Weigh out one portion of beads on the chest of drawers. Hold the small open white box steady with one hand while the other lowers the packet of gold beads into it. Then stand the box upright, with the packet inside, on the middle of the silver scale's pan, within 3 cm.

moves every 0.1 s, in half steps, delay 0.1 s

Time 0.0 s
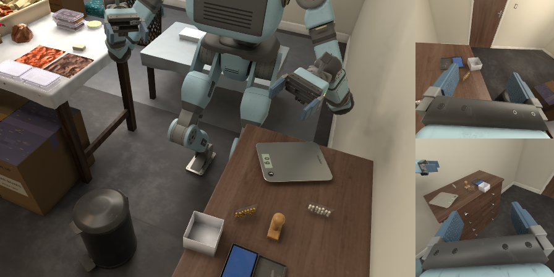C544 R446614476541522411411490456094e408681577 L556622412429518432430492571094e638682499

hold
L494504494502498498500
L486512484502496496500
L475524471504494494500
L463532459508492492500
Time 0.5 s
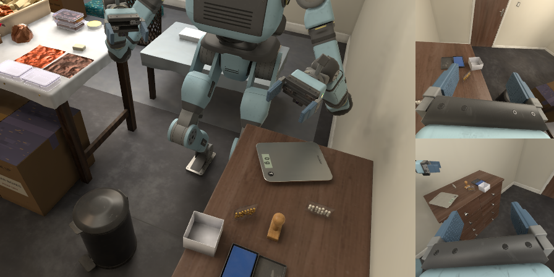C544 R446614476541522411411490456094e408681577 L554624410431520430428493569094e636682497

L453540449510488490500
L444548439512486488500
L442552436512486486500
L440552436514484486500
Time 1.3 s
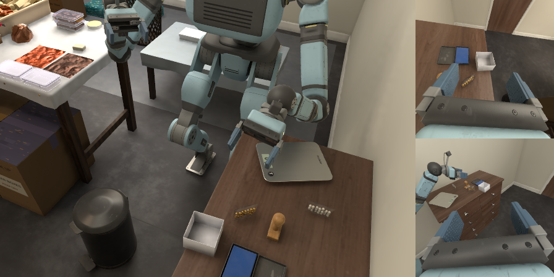C544 R446614476541522411411490456094e408681577 L530645383452544425415496552094e608680483

L438552438516486490500e508424418
L446552437516484490500e498420422
L444554437516484490500e466428437
L444556439516486490500e443438452
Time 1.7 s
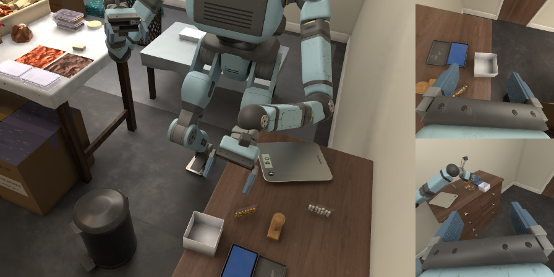C544 R446614476541522411411490456094e408682577 L516657369465557426409498542094e604666468

L453558445516488492500e441444460
L465556451516488494500e449444463
L477546463512490496500e463450471
L489536474508494496500e477460479
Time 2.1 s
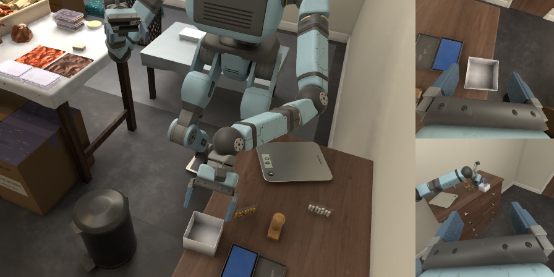C544 R446614476541522411411490456094e408682577 L507669357476567430405500533094e592653458

L496522486504496498500e490476486
L500508494502498500500
hold
hold
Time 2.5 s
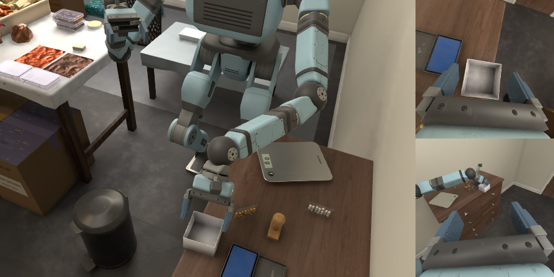C544 R446614476541522411411490456094e408682577 L506673355478570431405500530094e588647455

L500502500
L500514498e502492496
L498526496e504486494
L500534492e502486492
L498538494500500500497e500488494
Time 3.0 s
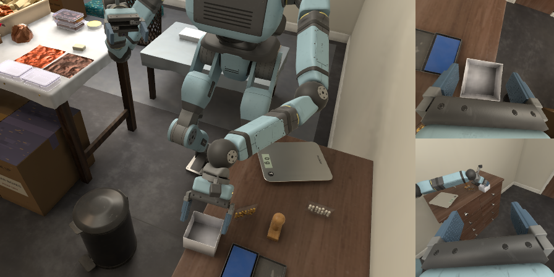C544 R446614476541522411411490456094e408681577 L506676354478570431405500530094e589646454

L498536494e498486494
L500526494e498486494
L500514498e500490496
L500506500
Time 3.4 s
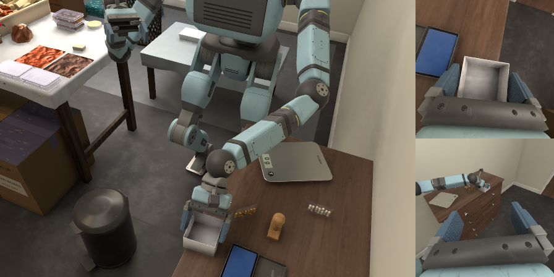C544 R446614476541522411411490456094e408682577 L505683353478569431405500530091e588643453

hold
L500500500500500500497
hold
L500500500500500500497
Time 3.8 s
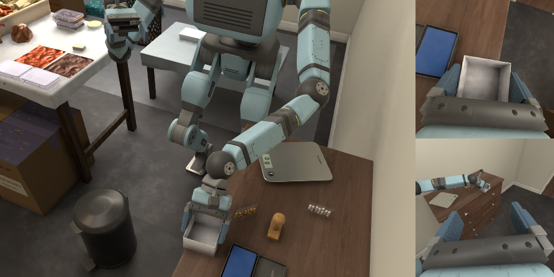C544 R446614476541522411411490456094e408681577 L505684353478569431405500530088e588642453

hold
L500500500500500500497
hold
L500500500500500500497
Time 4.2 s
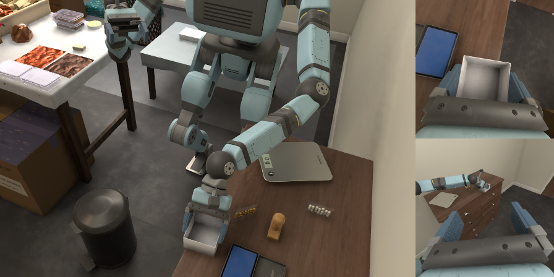C544 R446614476541522411411490456094e408681577 L505684353478569431405500530083e588643453

hold
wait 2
L500484500
R502504498 L500468500
R510510490502498500500 L500444500
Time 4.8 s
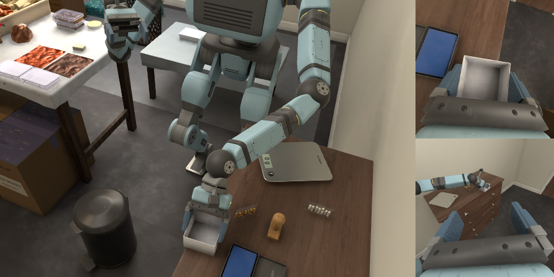C544 R446614476541522411411490456094e408681577 L505682353478569431405500530082e588642453

R519518477504494500500 L502426504500502500500
R531530463506490502500 L510418518500504500500
R543540449508488502500 L521422537502506500500
R552548439510486502500 L534448561500510500500
